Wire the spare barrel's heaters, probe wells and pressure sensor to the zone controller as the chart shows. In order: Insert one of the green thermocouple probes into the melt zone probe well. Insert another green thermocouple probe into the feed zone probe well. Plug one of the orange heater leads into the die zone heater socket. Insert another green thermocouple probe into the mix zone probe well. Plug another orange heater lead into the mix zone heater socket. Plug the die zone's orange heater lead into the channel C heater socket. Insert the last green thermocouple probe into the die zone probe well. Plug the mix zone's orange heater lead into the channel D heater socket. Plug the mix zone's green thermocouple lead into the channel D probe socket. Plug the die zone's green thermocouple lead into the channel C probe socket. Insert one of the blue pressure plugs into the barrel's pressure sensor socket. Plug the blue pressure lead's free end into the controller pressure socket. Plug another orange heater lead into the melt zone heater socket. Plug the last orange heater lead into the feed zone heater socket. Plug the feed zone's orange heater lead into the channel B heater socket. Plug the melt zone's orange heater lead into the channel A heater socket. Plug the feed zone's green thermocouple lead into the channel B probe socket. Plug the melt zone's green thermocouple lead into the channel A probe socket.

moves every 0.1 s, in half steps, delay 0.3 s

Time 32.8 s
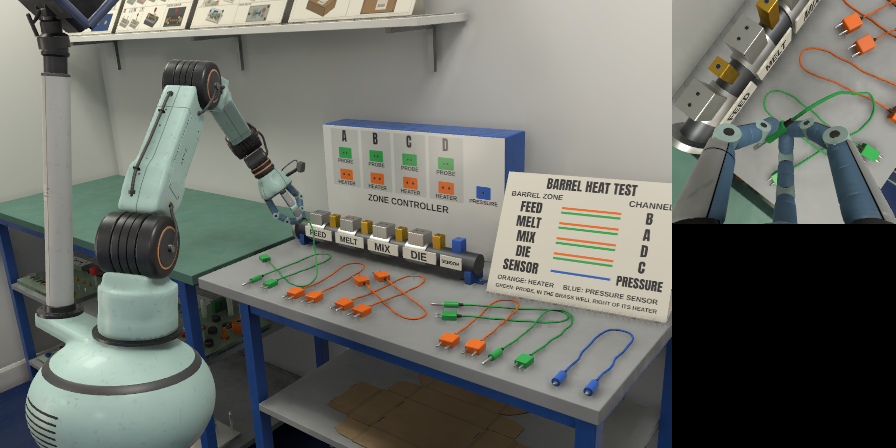C518 R467630674558582499458528414007t500485646i508507643m494506643e420532602

R548468480469454443500
R555470481468454445500
R565472481470454446500t501530480i484476481m507481490
R576476488472452446500
R584488502474454447500t501530480i485476482
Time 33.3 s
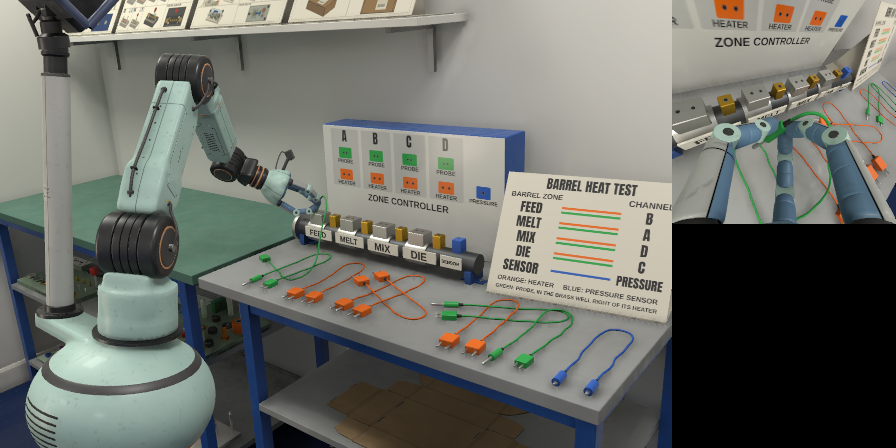C518 R481620669589544514512508401006t500484646i507506643m494505643e419529600

R588502516479460454500
R582516530488472464500t501530479i486476482m506480490
R568526534496484476500
R547524529500492487500
R526516519
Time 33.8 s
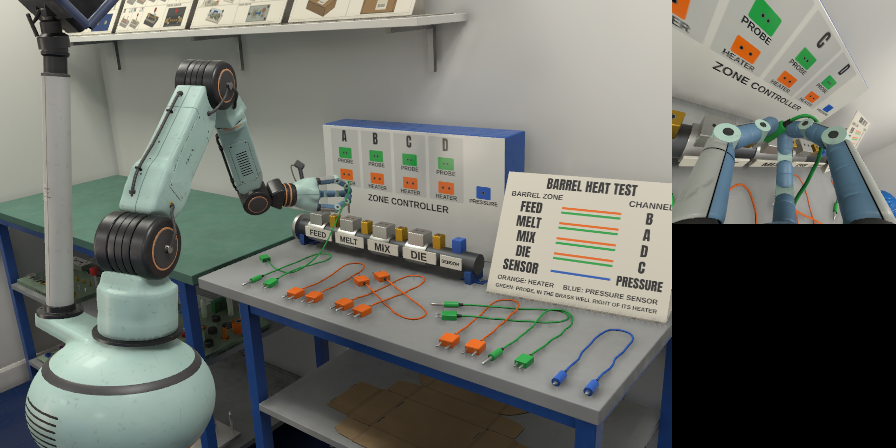C518 R501617670590513541543477412006t500484646i507506643m494505643e429533600

R511508509t500528483i476484479m524485478
Rt500523487i481487485m519488484
Rt500521489i484488488m516489487
R500500500
hold
